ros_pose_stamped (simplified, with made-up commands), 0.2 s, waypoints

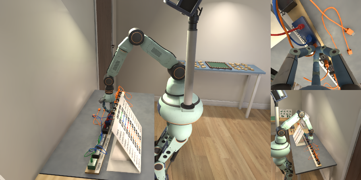R 461 87 77, 0 1 -100, 50 -87 -1, 1, tips 0 -11 145, 6 4 144, -6 5 144. Base. Camera 188 1374 843, 6 -91 -41, -100 -8 4
pose: {position: {x: 0.4607, y: 0.0870, z: 0.0775}, orientation: {x: -0.966, y: -0.258, z: -0.001, w: 0.004}}
gripper: {position: 0.0013}
thumb: {thumb_x: 0.0000, thumb_y: -0.0111, thumb_z: 0.1454}
index: {index_x: 0.0061, index_y: 0.0036, index_z: 0.1439}
middle: {middle_x: -0.0060, middle_y: 0.0049, middle_z: 0.1441}
base: {forward: 0.0000, left: 0.0000, turn_left: 0.000}

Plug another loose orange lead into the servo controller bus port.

pose: {position: {x: 0.4607, y: 0.0870, z: 0.0894}, orientation: {x: -0.967, y: -0.254, z: -0.001, w: 0.003}}
gripper: {position: 0.0266}
thumb: {thumb_x: 0.0000, thumb_y: -0.0231, thumb_z: 0.1474}
index: {index_x: 0.0201, index_y: 0.0116, index_z: 0.1469}
middle: {middle_x: -0.0200, middle_y: 0.0109, middle_z: 0.1471}
base: {forward: 0.0000, left: 0.0003, turn_left: 0.000}
